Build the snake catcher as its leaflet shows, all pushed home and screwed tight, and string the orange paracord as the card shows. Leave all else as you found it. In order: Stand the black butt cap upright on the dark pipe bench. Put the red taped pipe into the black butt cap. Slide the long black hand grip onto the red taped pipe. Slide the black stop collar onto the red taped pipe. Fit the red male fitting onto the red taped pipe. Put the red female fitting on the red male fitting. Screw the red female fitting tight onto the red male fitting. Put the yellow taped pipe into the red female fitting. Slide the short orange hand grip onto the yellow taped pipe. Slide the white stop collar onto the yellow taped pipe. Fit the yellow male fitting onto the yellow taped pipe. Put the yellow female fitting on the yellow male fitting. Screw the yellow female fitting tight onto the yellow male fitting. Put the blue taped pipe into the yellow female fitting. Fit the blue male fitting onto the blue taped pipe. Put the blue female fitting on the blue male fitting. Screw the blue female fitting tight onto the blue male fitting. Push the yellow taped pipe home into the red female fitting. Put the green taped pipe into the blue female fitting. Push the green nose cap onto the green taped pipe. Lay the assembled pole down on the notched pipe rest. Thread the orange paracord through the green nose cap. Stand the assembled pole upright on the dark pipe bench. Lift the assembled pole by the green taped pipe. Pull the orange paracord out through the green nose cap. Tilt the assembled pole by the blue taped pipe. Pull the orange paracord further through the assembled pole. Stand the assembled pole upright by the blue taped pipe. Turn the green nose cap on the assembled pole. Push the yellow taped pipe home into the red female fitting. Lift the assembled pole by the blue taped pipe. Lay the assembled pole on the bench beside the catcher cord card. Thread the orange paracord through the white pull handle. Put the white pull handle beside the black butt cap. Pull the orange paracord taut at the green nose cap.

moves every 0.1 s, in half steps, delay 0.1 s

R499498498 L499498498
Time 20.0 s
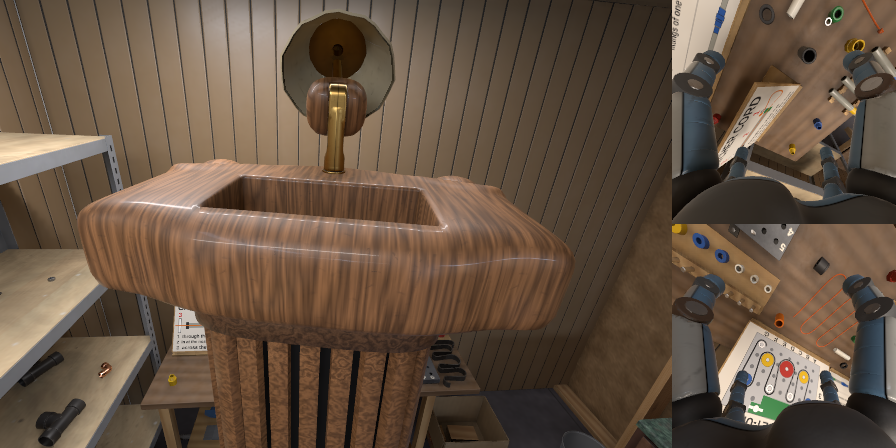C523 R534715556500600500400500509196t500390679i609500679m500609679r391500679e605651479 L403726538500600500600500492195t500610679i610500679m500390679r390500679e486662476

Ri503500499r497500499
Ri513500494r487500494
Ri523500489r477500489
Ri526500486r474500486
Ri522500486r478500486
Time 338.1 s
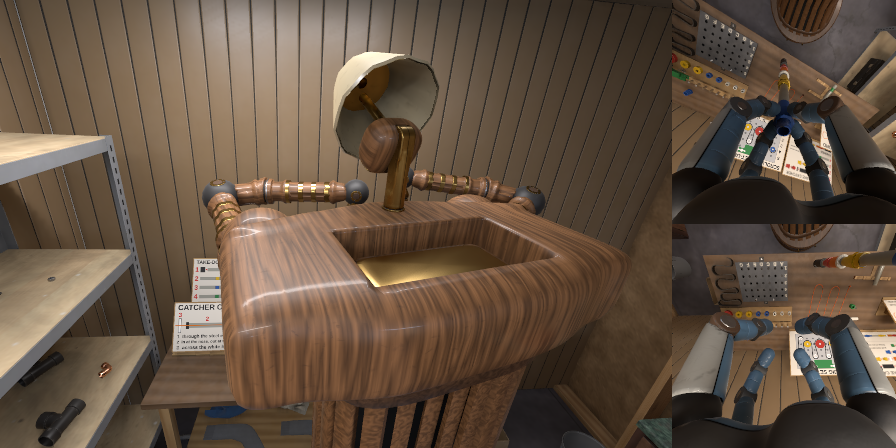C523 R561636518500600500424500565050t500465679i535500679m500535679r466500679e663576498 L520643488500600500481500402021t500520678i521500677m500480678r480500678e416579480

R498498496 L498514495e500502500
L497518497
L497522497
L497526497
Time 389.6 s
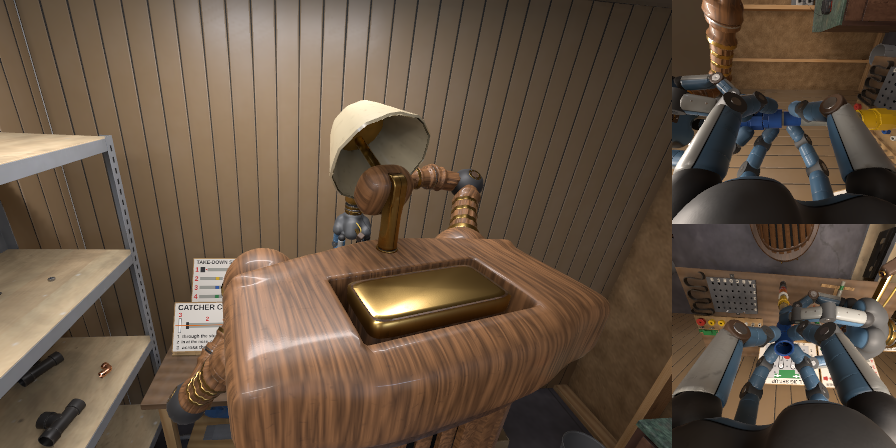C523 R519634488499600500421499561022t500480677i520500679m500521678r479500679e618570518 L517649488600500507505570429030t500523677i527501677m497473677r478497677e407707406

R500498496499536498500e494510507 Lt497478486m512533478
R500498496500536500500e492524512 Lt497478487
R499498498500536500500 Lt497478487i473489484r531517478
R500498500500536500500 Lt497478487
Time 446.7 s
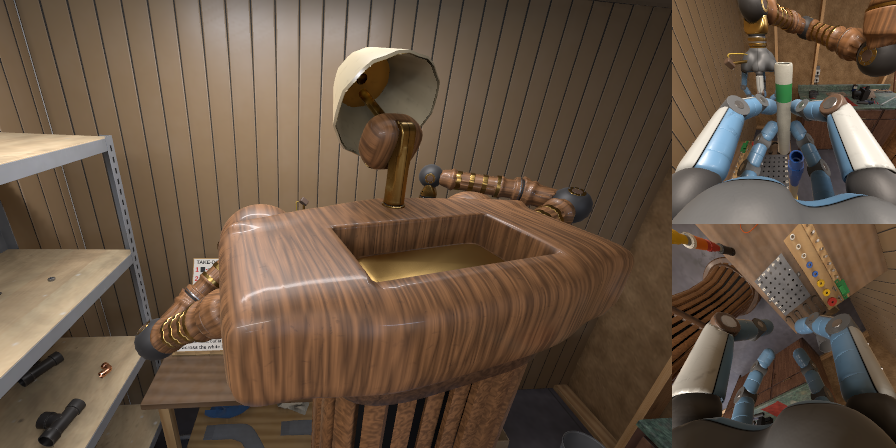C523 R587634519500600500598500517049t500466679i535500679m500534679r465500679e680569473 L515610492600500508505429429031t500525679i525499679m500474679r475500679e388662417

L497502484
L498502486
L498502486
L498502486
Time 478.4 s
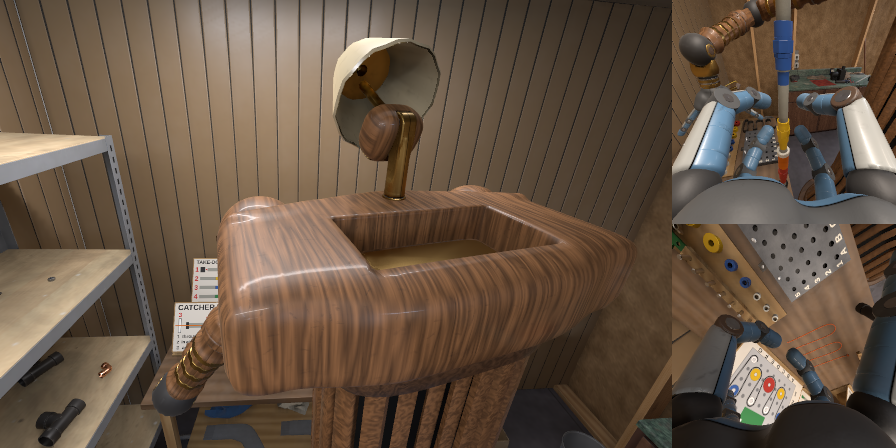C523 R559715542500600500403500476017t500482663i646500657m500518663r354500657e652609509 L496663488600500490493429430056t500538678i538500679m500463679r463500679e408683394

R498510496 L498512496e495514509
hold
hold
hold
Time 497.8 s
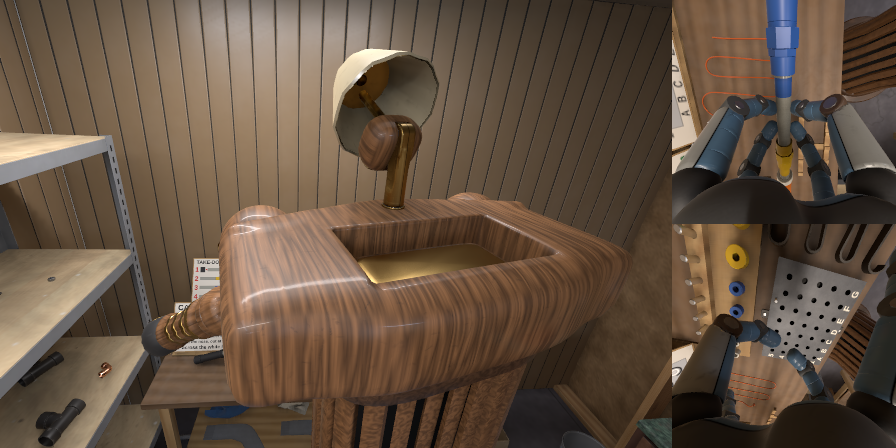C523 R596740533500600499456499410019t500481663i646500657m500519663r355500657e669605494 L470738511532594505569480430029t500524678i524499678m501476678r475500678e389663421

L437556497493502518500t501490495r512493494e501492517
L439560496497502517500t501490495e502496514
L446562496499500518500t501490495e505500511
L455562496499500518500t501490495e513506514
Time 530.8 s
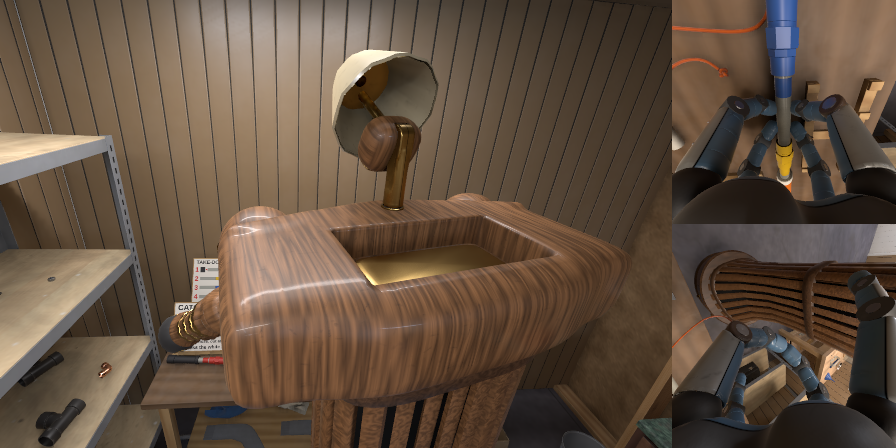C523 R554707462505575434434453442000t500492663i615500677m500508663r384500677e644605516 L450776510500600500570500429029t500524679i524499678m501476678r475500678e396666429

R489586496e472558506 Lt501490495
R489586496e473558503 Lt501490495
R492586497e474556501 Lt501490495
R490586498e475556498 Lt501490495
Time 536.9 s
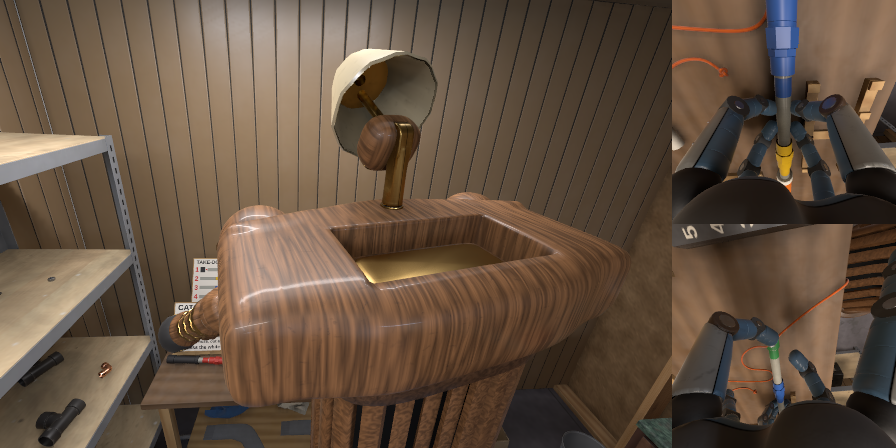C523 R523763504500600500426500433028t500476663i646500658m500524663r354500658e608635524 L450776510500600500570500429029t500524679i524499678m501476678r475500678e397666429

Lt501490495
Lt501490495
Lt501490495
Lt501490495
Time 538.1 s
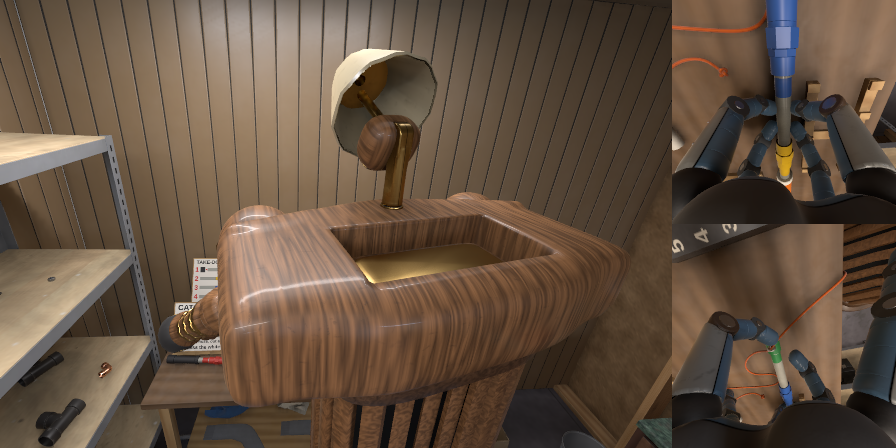C523 R523766503500600500416500445028t500476663i646500658m500524663r354500658e609639522 L450776510500600500570500429029t500524679i524499678m501476678r475500678e397666429

R503540492500544500500 Lt501490495
R501540493500534500500 Lt501490495
R500538496502518499500 Lt501490495
R501534497 Lt501490495
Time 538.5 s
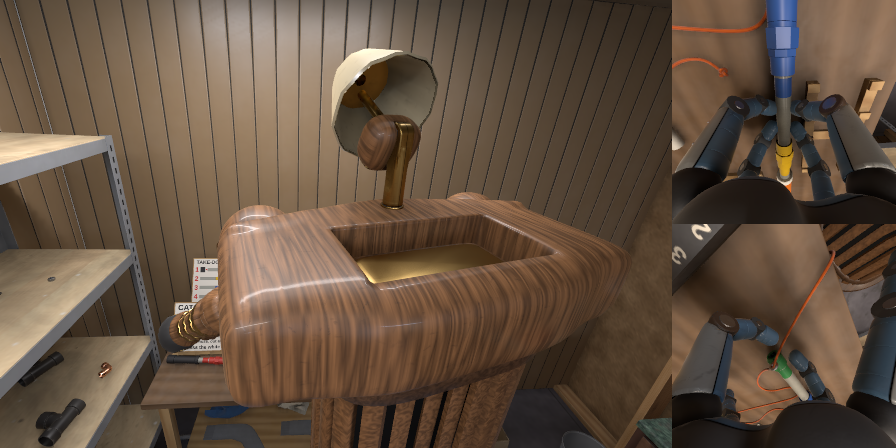C523 R523776502500600500404500472028t500476663i646500658m500524663r354500658e612652514 L450776510500600500570500429029t500524679i524499678m501476678r475500678e397666429

R501528497 Lt501490495
R502520499 Lt501490495
Lt501490495
R501500497501500502500 Lt501490495
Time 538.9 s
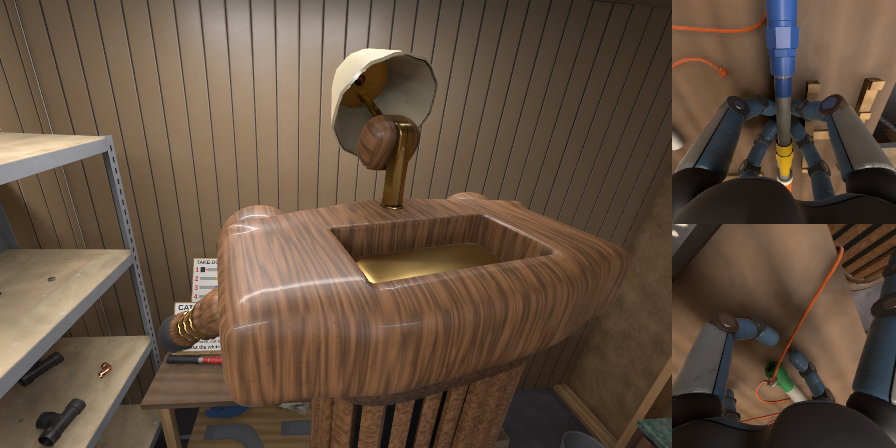C523 R523781502500600500404500472028t500476663i646500658m500524663r354500658e611654513 L450776510500600500570500429029t500524679i524499678m501476678r475500678e397666429

Lt501490495
Lt501490495
Rt500505500m500495500 Lt501490495
R499500498 Lt501490495
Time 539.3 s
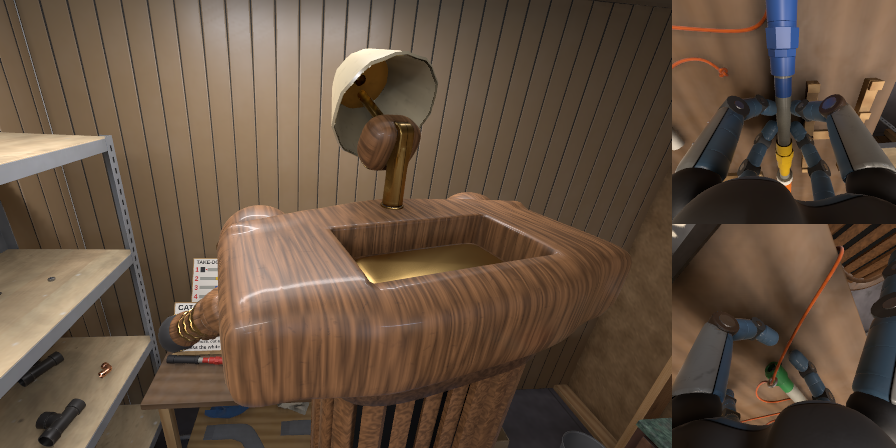C523 R523781502500600500404500472028t500476663i646500658m500523663r354500658e611655512 L450776510500600500570500429029t500524679i524499678m501476678r475500678e397666429

Rt500505500m500495500 Lt501490495
Rt500505500m500495500 Lt501490495
Rt500505500m500495500 Lt501490495
Rt500505500m500495500 Lt501490495
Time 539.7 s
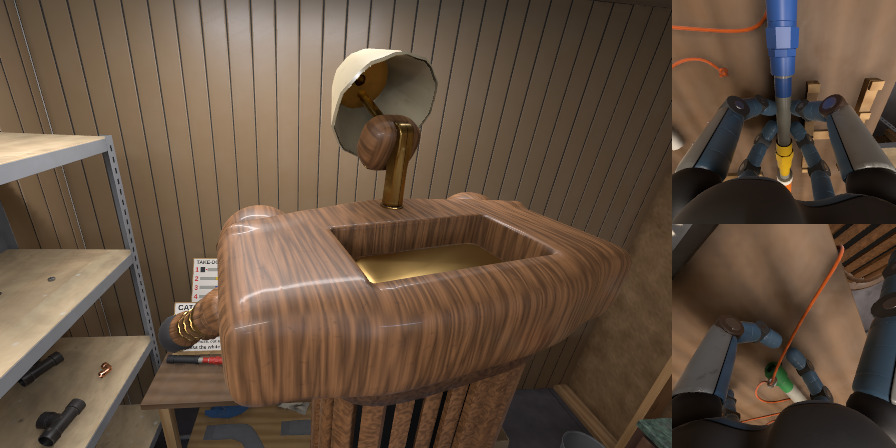C523 R523781502500600500404500472015t500483663i646500658m500517663r354500658e611655512 L450776510500600500570500429029t500524679i524499678m501476678r475500678e397666429

Rt500505500m500494500 Lt501490495
Rt500505500m500494500 Lt501490495
Rt500505500m500494500 Lt501490495
Rt500505500m500494500 Lt501490495
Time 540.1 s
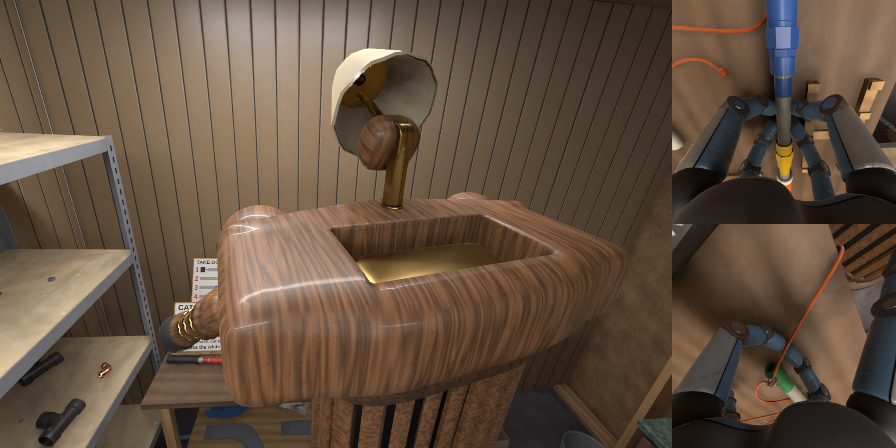C523 R523781502500600500404500472002t500490663i646500658m500511664r354500658e611655512 L450776510500600500570500429029t500524679i524499678m501476678r475500678e397666429

Rt500501499m500497498r501500501 Lt501490495
Rt500504497i497500503m500494495r505500504 Lt501490495
Rt500503497i494500505m500495496r508500506 Lt501490495
Rt500503499i493500506r508500506 Lt501490495
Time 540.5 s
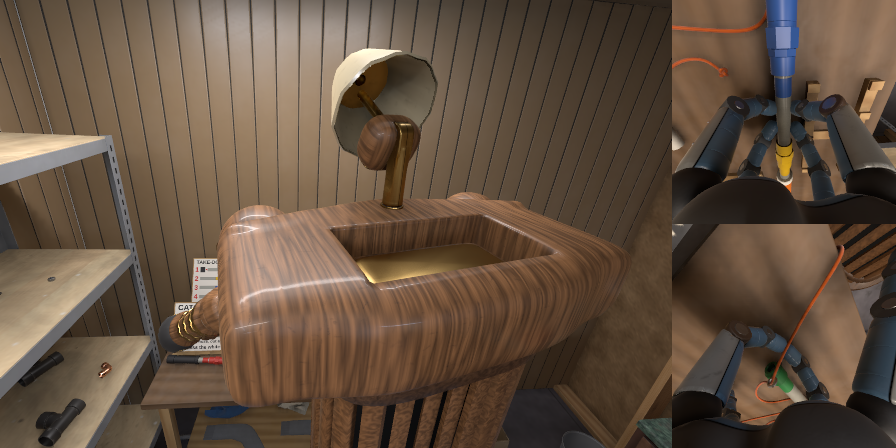C523 R523781502500600500404500472000t500492663i645500659m500508663r357500660e611655512 L450776510500600500570500429029t500524679i524499678m501476678r475500678e397666429

R501498497m500496498r506500505 Lt501490495
Ri495500504r504500504 Lt501490495
Rt500502498m500496497r505500504 Lt501490495
Rr505500503 Lt501490495
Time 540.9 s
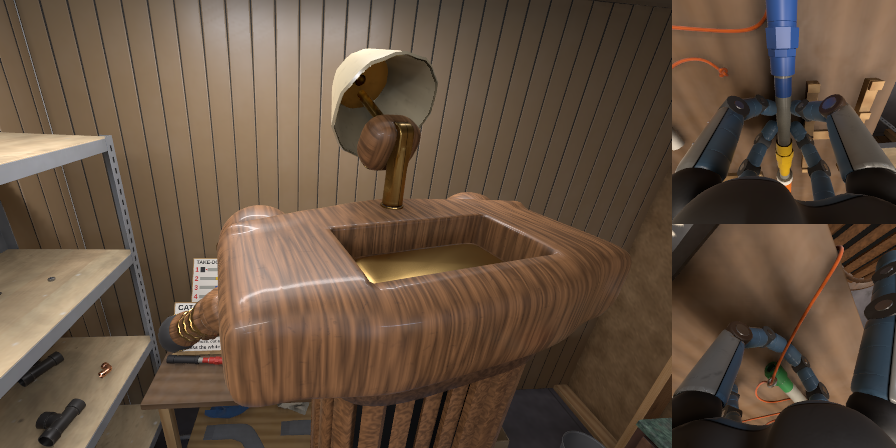C523 R523781502500600500404500472000t500492663i638500665m500508663r364500665e611655512 L450776510500600500570500429029t500524679i524499678m501476678r475500678e397666429

Rm500497497r502500501 Lt501490495
Rr502500501 Lt501490495
Rt500501499 Lt501490495
R501494497 Lt501490495
R501482497 Lt501490495
R502468499t500502498m500496497 Lt501490495
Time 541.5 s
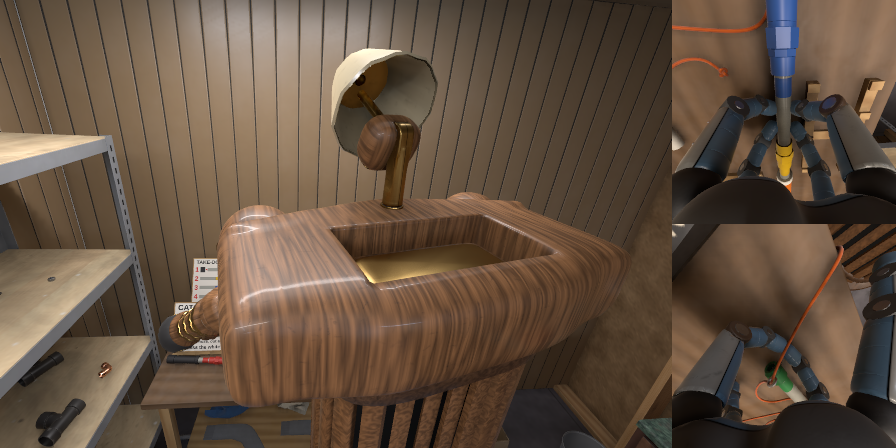C523 R523780502500600501404500472000t500492663i636500666m500508663r368500668e611655513 L450776510500600500570500429029t500524679i524499678m501476678r475500678e397666429

R501456497t500504497i498500501m500493495r502500502 Lt501490495
R502444499t500505496i495500503m500492494r508500505e510468517 Lt501490495
R505434502499500503500i493500505m500492494r508500505e519460518 Lt501490495
R511426504498500505500t500506497i492500505m500492495r507500504e534456513 Lt501490495
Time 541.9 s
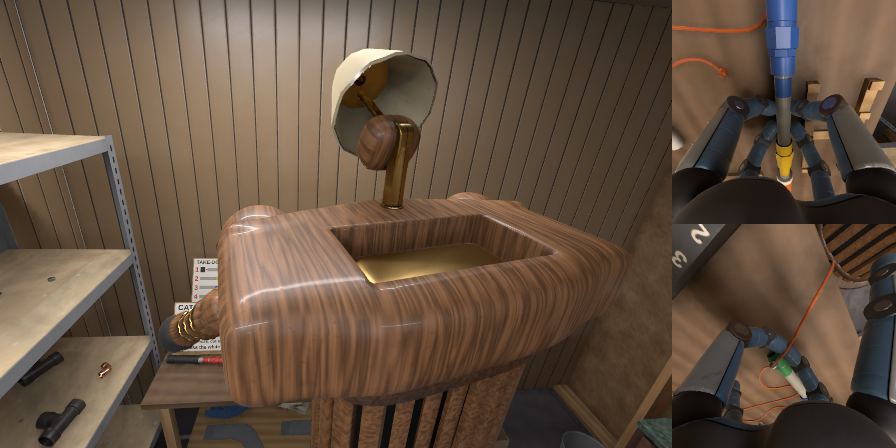C523 R523771502499600501404499472000t500492662i634500667m500507662r370500670e614650515 L450776510500600500570500429029t500524679i524499678m501476678r475500678e397666429

R515420504497502508500i492500505r507500503e547452507 Lt501490495
R519416504497502512500r506500503e558448503 Lt501490495
R525412506498502514500t500505496i494500503m500491494r506500503 Lt501490495
R527408507496504515500i495500503r505500502 Lt501490495
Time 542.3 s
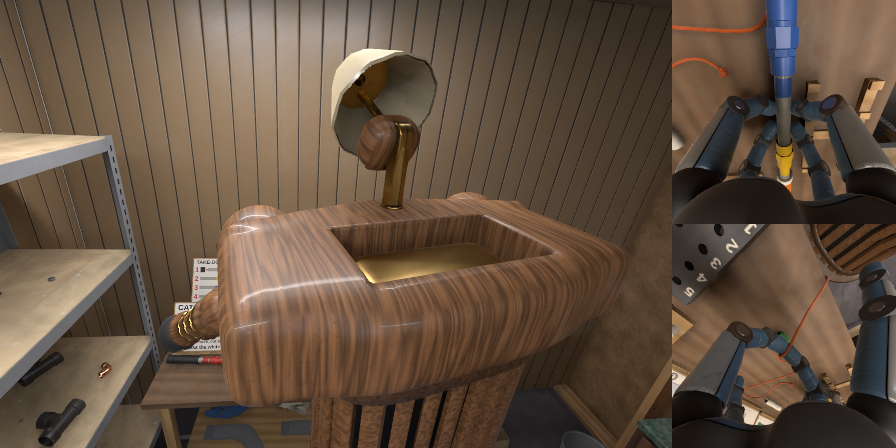C523 R526754503493600499404493473000t500493663i625500673m500508663r380500675e625639516 L450776510500600500570500429029t500524679i524499678m501476678r475500678e397666429

R528404509496504515500i495500502 Lt501490495
R528404509497504517500i496500502 Lt501490495
R528402509495502518500 Lt501490495
R528402509495502518500i497500501 Lt501490495
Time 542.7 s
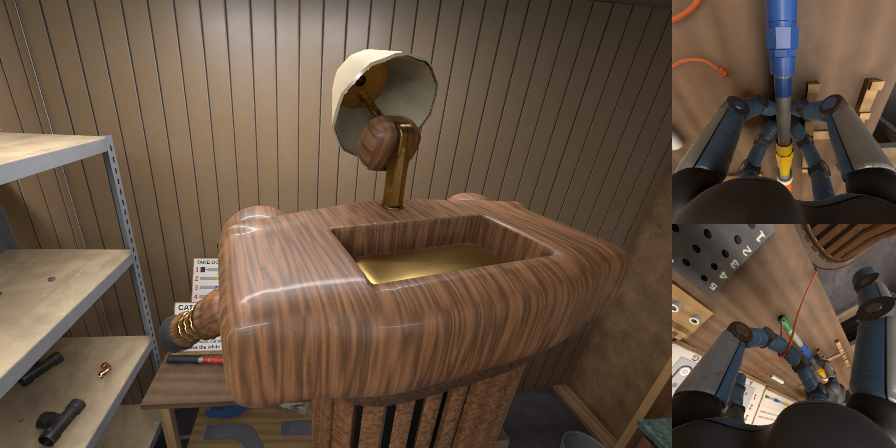C523 R532733505481598498405481476000t500493663i619500676m500507663r385500677e642626512 L450776510500600500570500429029t500524679i524499678m501476678r475500678e397666429

R528404509495504518500e573430463 Lt501490495
R526406510495504518500e567434459 Lt501490495
R525408511497504517500i499500500e562436457 Lt501490495
R522410510497502517500 Lt501490495
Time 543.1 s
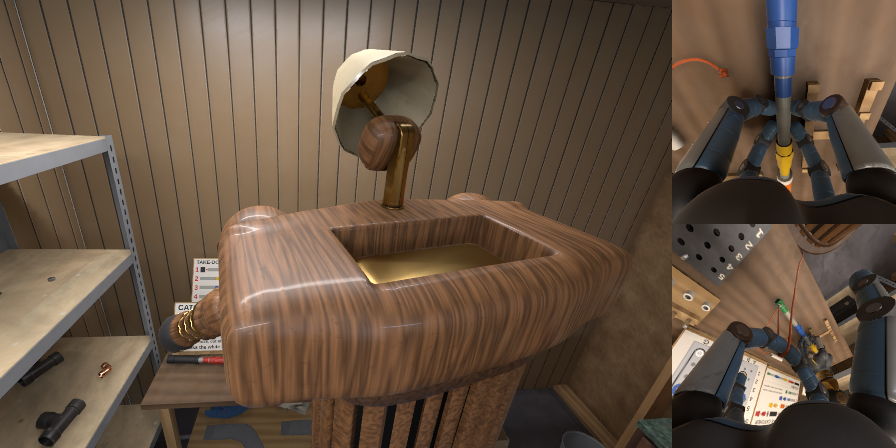C523 R538709508467594496408466480000t500493663i616500677m500507663r385500677e662608501 L451776510500600500570500429029t500524679i524499678m501476678r475500678e397666429

R518414507497502517500 Lt501490495
R517418508497504517500 Lt501490495
R514422507496502515500 Lt501490495
R510424509498502514500 Lt501490495
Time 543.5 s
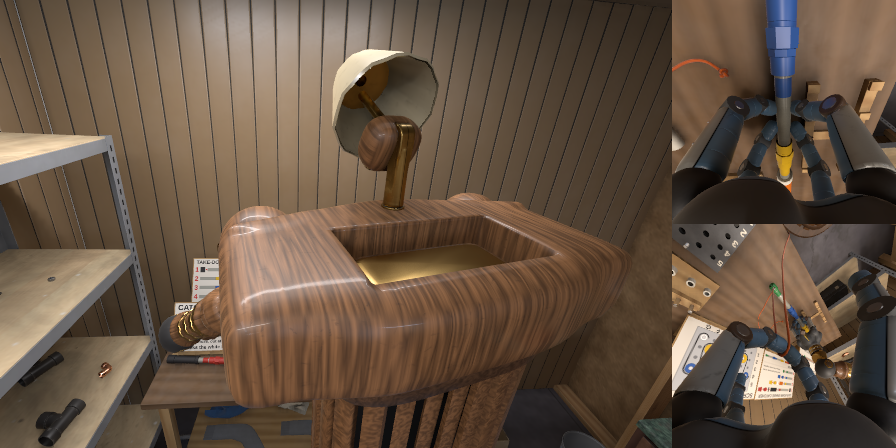C523 R542692510457590495412457483000t500493663i615500677m500507663r385500677e670600492 L451776510500600500570500429029t500524679i524499678m501476678r475500678e397666429

R508428508498502514500e528476464 Lt501490495
R508430508497502512500 Lt501490495
R506432508497502512500 Lt501490495
R504432509498502514500 Lt501490495
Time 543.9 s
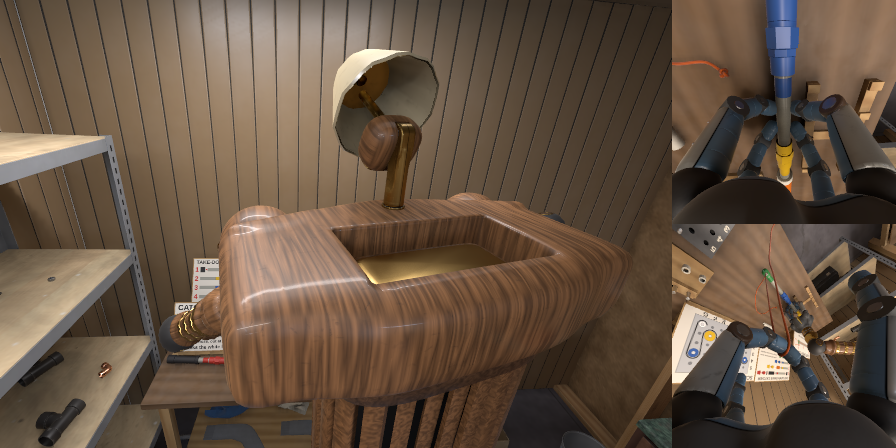C523 R544676512449586494416448485000t500493663i615500677m500507663r385500677e677593483 L451776510500600500570500429029t500524679i524499678m501476678r475500678e397666429

R506432513498502514500e519500470 Lt501490495e502500505
R508430514498504514500e516500471 Lt501490495e503500507
R507428516498504514500e516508471 Lt501490495
R509428520498502514500e514512476 Lt501490495e502498504
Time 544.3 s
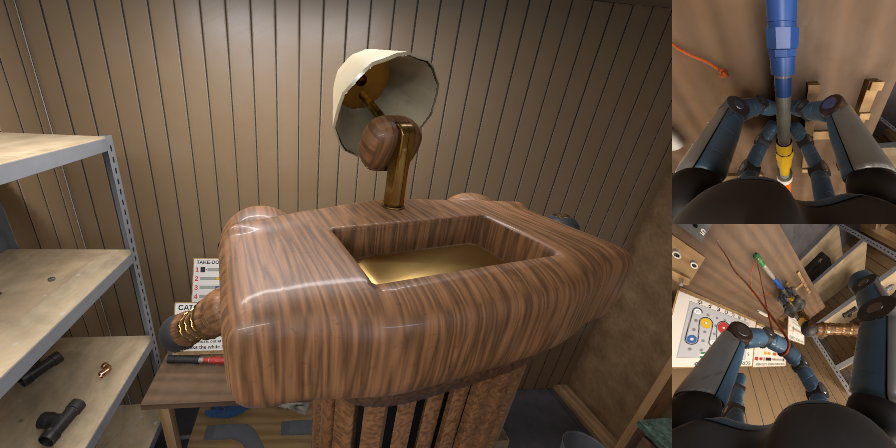C523 R546659515440580494421439488000t500493663i615500677m500507663r385500677e683592473 L451776510500600500570500429029t500524679i524499678m501476678r475500678e397666429

R512428521496502515500e511514480 Lt501490495e501498502
R512428521496502515500e510518483 Lt501490495
R513428525498502514500e507518486 Lt501490495e502498505
R511426526498502516500e505516491 Lt501490495
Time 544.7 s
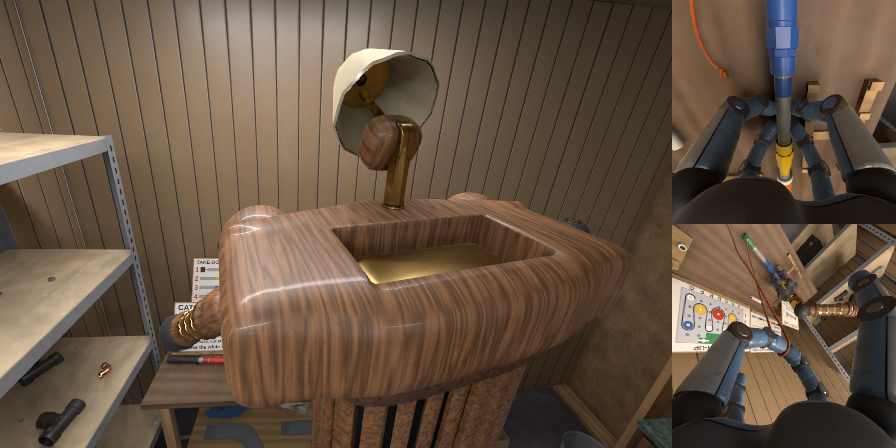C523 R549643520432573493428432491000t500493663i615500677m500507663r385500677e685593468 L451775510500600500570500429029t500524679i524499678m501476678r475500678e397666429

R512426527497504517500e505520491 Lt501490495
R514424527497504517500e502518495 Lt501490495
R514426527498502514500e499514503 Lt501490495
R513432525498502514500e498514505 Lt501490495
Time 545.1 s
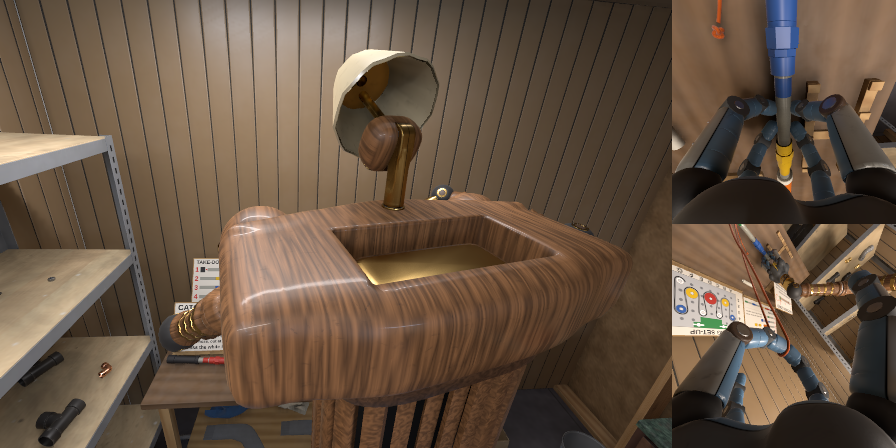C523 R552629526425566494435425493000t500493663i615500677m500507663r385500677e686595466 L451775510500600500571500429029t500524679i524499678m501476678r475500678e396666429

R509440520497502512500e497514508 Lt501490495
R507452515498502510500e497510508 Lt501490495
R505464511500502509500e496502506 Lt501490495
R502476505e498504505 Lt501490495
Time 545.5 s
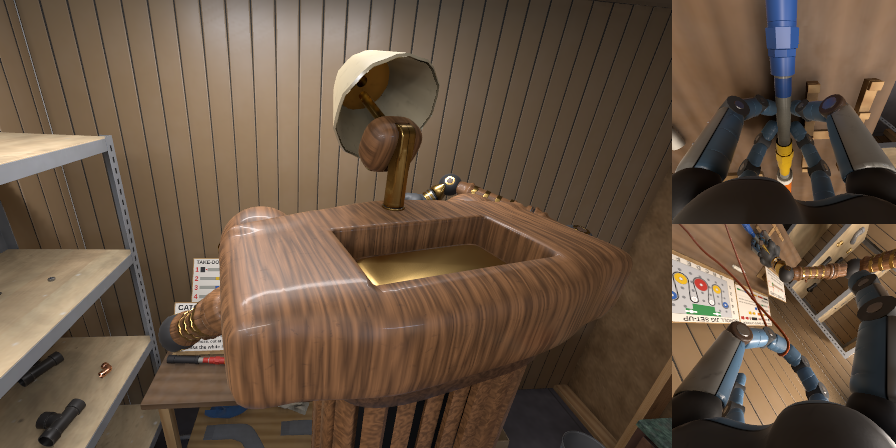C523 R555615531419559494441419496000t500493663i615500677m500507663r385500677e686597466 L451776510500600500571500429029t500524679i524499678m501476678r475500678e396666429

Lt501490495
R498498496 Lt501490495
Lt501490495
Lt501490495
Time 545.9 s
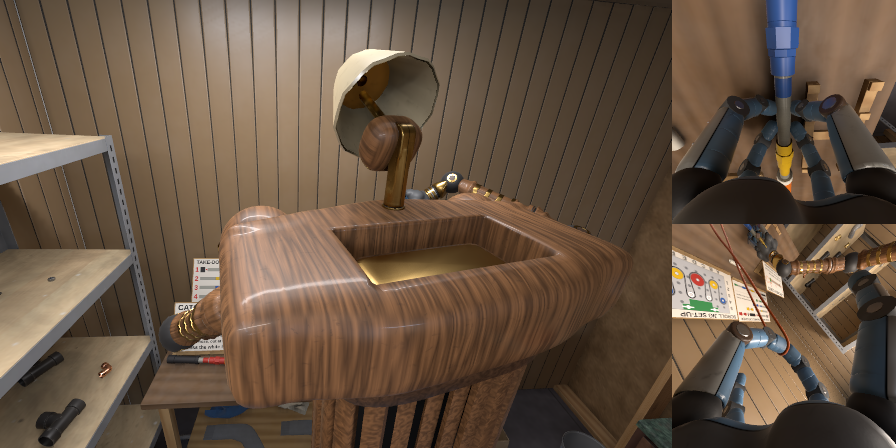C523 R555613532418557494443418496000t500493663i615500677m500507663r385500677e686597466 L451776510500600500570500429029t500524679i524499678m501476678r475500678e396666429

Lt501490495
Lt501490495
R498498495 Lt501490495
Lt501490495
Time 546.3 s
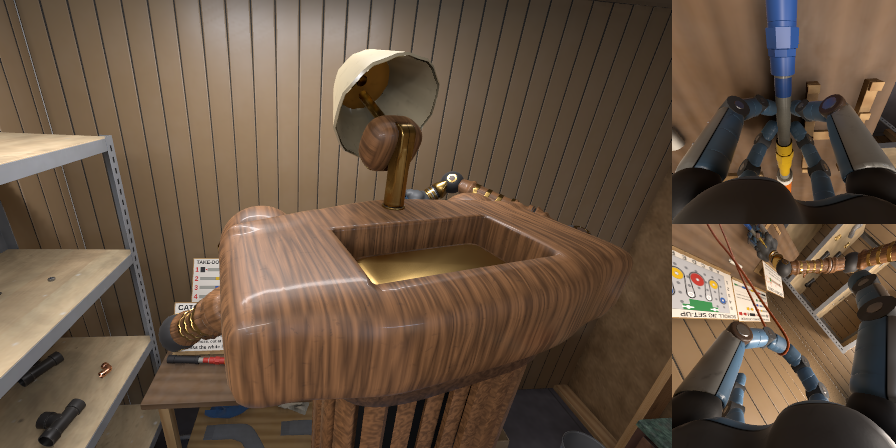C523 R555613532418557494443418496000t500493663i615500677m500507663r385500677e686597466 L451776510500600500570500429029t500524679i524499678m501476678r475500678e396666429

Lt501490495
Lt501490495
Lt501490495
Lt501490495
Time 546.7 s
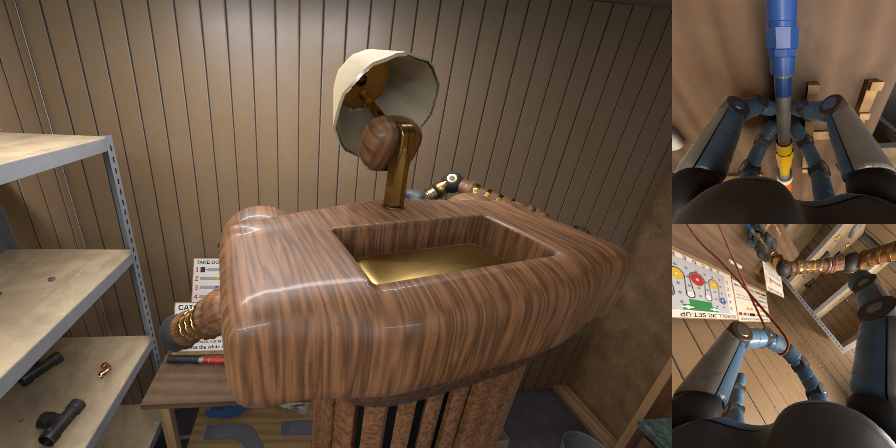C523 R555613532418557494443418496000t500493663i615500677m500507663r385500677e686597466 L451776510500600500570500429029t500524679i524499678m501476678r475500678e396666429

Lt501490495
Lt501490495
Lt501490495
Lt501490495
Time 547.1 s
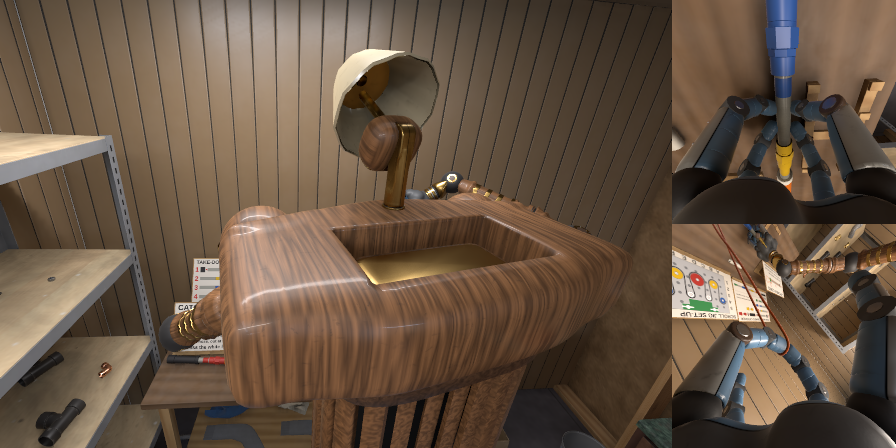C523 R555613532418557494443418496000t500493663i615500677m500507663r385500677e686597466 L451776510500600500570500429029t500524679i524499678m501476678r475500678e396666429

Lt501490495
Lt501490495
Lt501490495
Lt501490495
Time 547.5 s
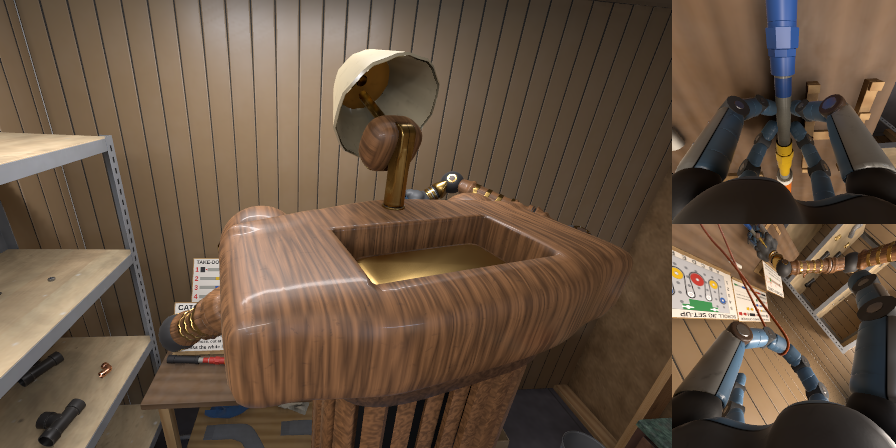C523 R555613532418557494443418496000t500493663i615500677m500507663r385500677e686597466 L451776510500600500570500429029t500524679i524499678m501476678r475500678e396666429

Lt501490495
Lt501490495
Lt501490495
Lt501490495
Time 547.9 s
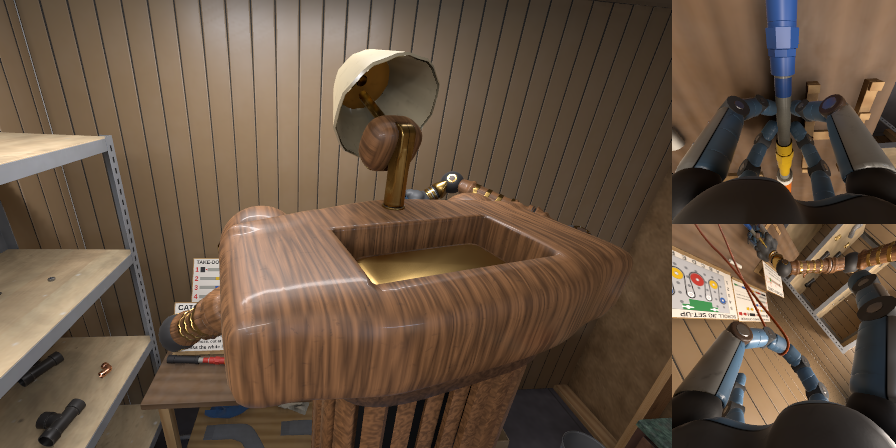C523 R555613532418557494443418496000t500493663i615500677m500507663r385500677e686597466 L451776510500600500570500429029t500524679i524499678m501476678r475500678e396666429

Lt501490495
Lt501490495
Lt501490495
Lt501490495
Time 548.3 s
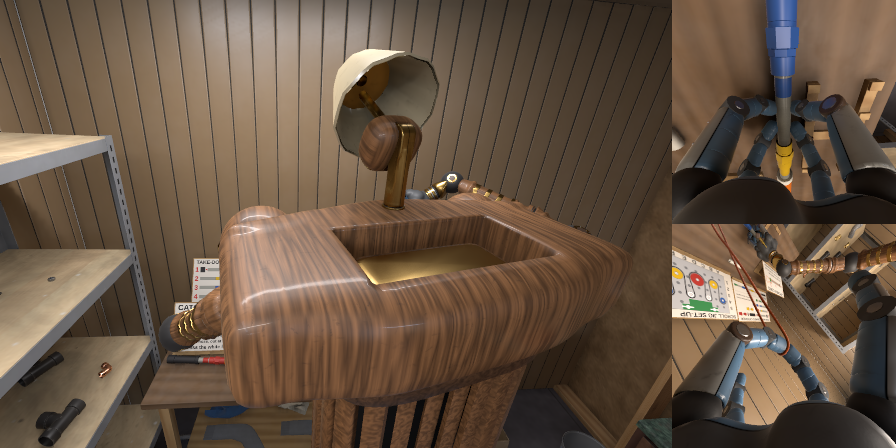C523 R555613532418557494443418496000t500493663i615500677m500507663r385500677e686597466 L451776510500600500570500429029t500524679i524499678m501476678r475500678e396666429

Lt501490495
Lt501490495
Lt501490495
Lt501490495
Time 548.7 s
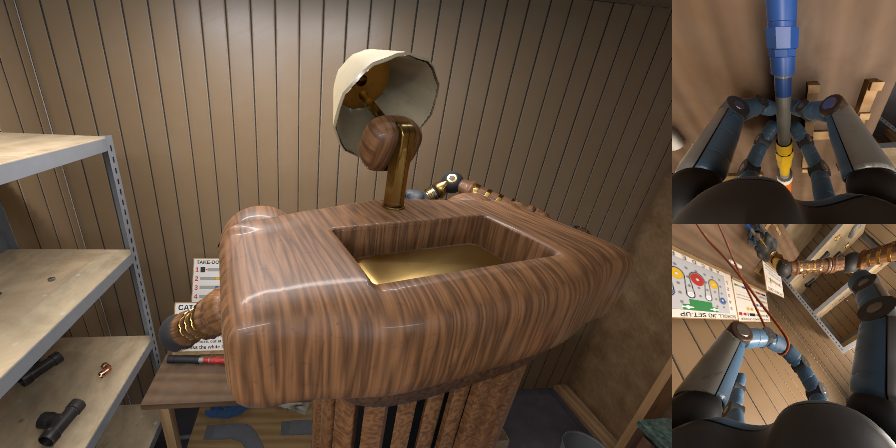C523 R555613532418557494443418496000t500493663i615500677m500507663r385500677e686597466 L451776510500600500570500429029t500524679i524499678m501476678r475500678e396666429

Lt501490495
Lt501490495
Lt501490495
Lt501490495
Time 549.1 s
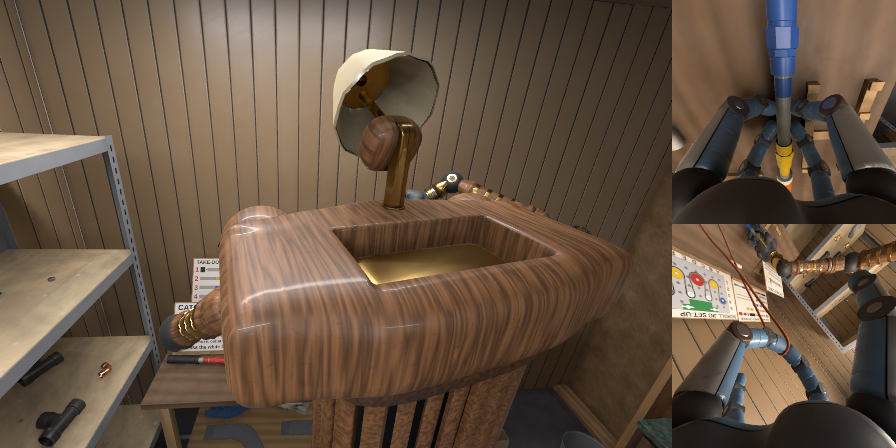C523 R555613532418557494443418496000t500493663i615500677m500507663r385500677e686597466 L451776510500600500570500429029t500524679i524499678m501476678r475500678e396666429

Lt501490495
Lt501490495
Lt501490495
Lt501490495
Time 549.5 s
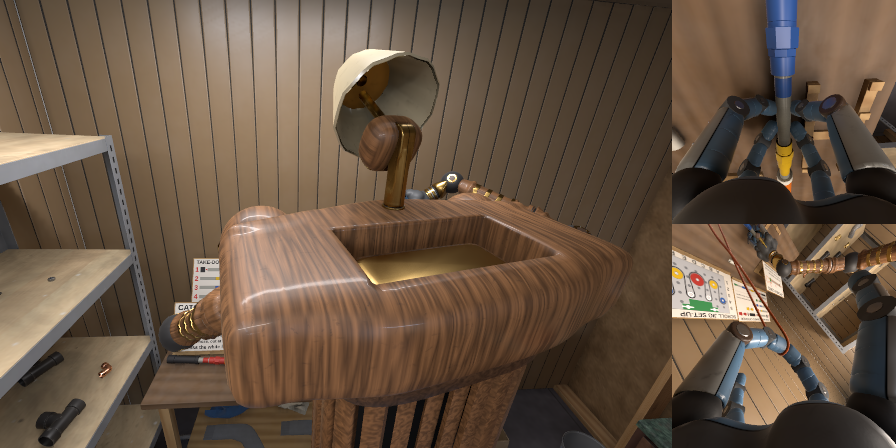C523 R555613532418557494443418496000t500493663i615500677m500507663r385500677e686597466 L451776510500600500570500429029t500524679i524499678m501476678r475500678e396666429

Lt501490495
Lt501490495
Lt501490495
Lt501490495
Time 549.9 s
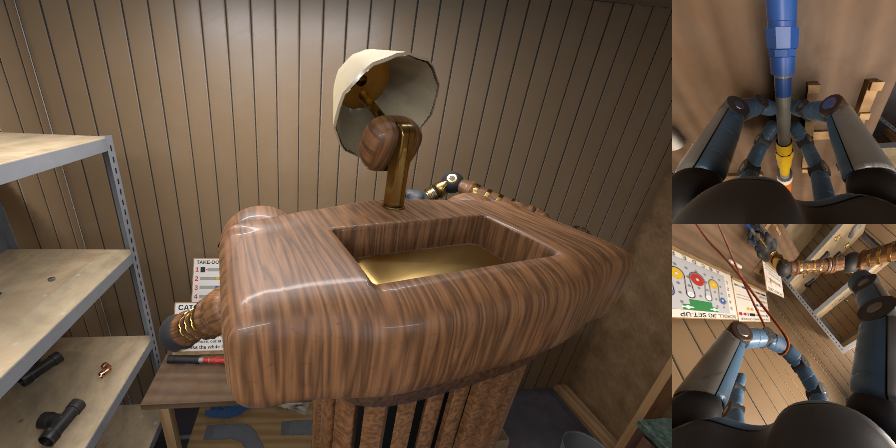C523 R555613532418557494443418496000t500493663i615500677m500507663r385500677e686597466 L451776510500600500570500429029t500524679i524499678m501476678r475500678e396666429

Lt501490495
Lt501490495
Lt501490495
Lt501490495
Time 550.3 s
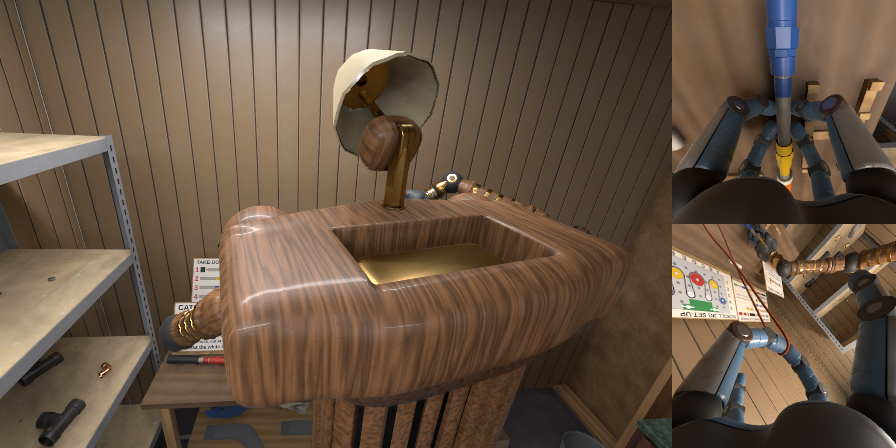C523 R555613532418557494443418496000t500493663i615500677m500507663r385500677e686597466 L451776510500600500570500429029t500524679i524499678m501476678r475500678e396666429

Lt501490495
Lt501490495
Re494524511 Lt501490495
Re490552517 Lt501490495
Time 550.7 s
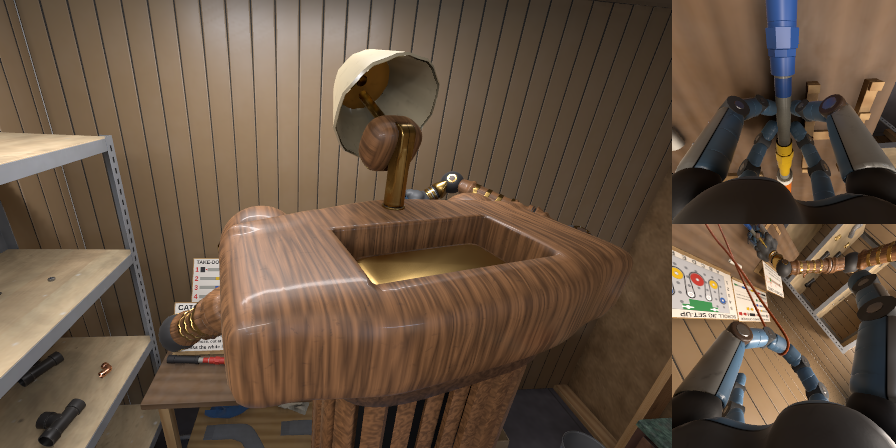C523 R555613532418557494443418496000t500493663i615500677m500507663r385500677e686597466 L451776510500600500570500429029t500524679i524499678m501476678r475500678e396666429

Re484566523 Lt501490495
R497498497e479570527 Lt501490495
Re478566525 Lt501490495
Re476568524 Lt501490495
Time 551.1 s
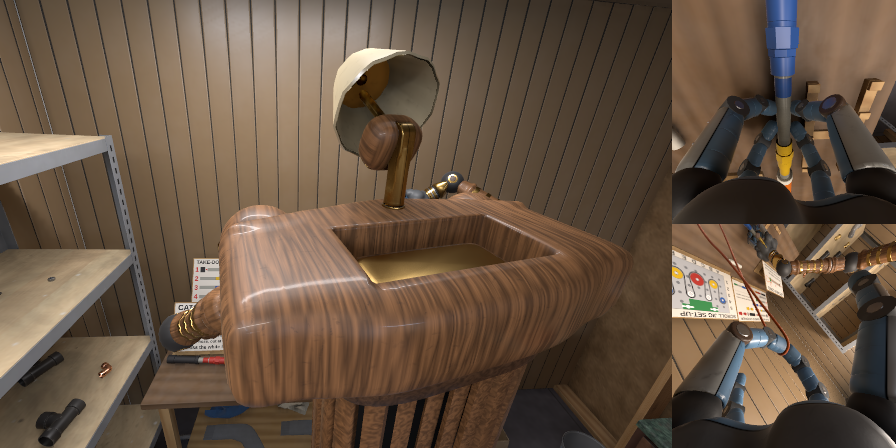C523 R555613532418557494443418496000t500493663i615500677m500507663r385500677e683610469 L451775510500600500570500429029t500524679i524499678m501476678r475500678e397666429

Re470568526 Lt501490495
Re465568529 Lt501490495
Re464564527 Lt501490495
Re460560529 Lt501490495
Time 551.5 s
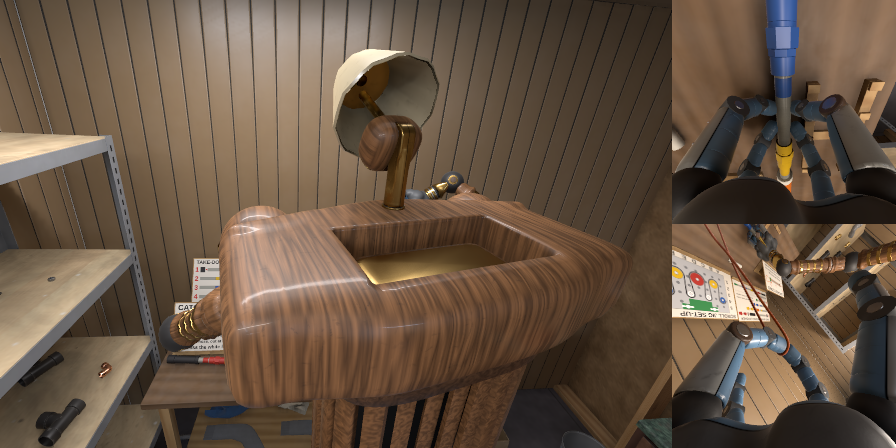C523 R555613532418557494443418496000t500493663i615500677m500507663r385500677e678625474 L451776510500600500570500429029t500524679i524499678m501476678r475500678e396666429

Re459558527 Lt501490495
Re457556526 Lt501490495
Re455554527 Lt501490495
Re453550527 Lt501490495
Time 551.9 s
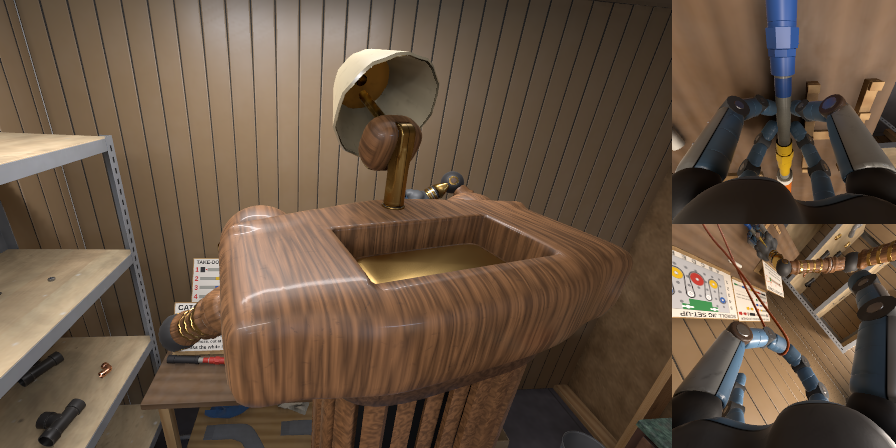C523 R555613532418557494443418496000t500493663i615500677m500507663r385500677e669639479 L451776510500600500571500429029t500524679i524499678m501476678r475500678e397666429

Re450548526 Lt501490495
Re448546525 Lt501490495
Re451540524 Lt501490495
Lt501490495
